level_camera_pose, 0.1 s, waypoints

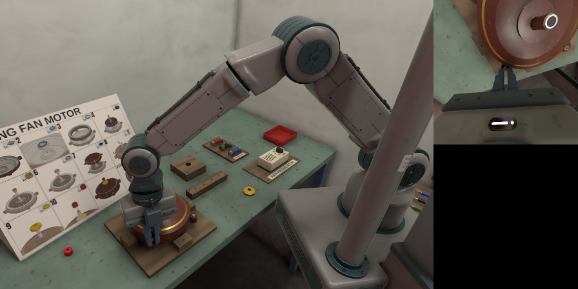R -124 522 447, 3 100 -5, 88 0 47, 7. Camera 590, 3 51 86, 100 -5 0
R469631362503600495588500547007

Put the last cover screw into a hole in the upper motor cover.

R468631361502600496599497489000
